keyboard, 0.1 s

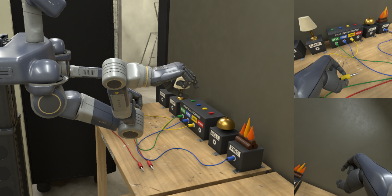R 133 288 901, 71 69 15, 68 -72 14, 15, tips 15 26 124, 15 68 125, 6 44 74, -10 40 66, -21 39 60. L -45 599 1490, 11 87 -49, -96 -4 -28, 3, tips 15 -34 124, 16 -59 126, 7 -45 64, -10 -43 57, -22 -41 52. Base. Camera 676, 1 33 94, 100 -2 0

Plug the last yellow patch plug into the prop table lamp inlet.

R> x1 L> d4 r1 w5 q4 x3
